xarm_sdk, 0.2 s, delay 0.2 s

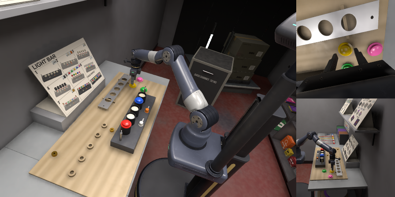R 558 -361 66, 0 0 -100, 9 -100 0, 54. Base. Camera 266 674 795, 11 -77 -63, -95 -28 17
arm.set_servo_cartesian([557.8, -361.0, 66.1, -179.9, 0.3, 5.0])
arm.set_gripper_position(417)
base.move(0.0, 0.0, 0.0)

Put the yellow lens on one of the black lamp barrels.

arm.set_servo_cartesian([557.4, -359.5, 66.2, -180.0, 0.2, 5.0])
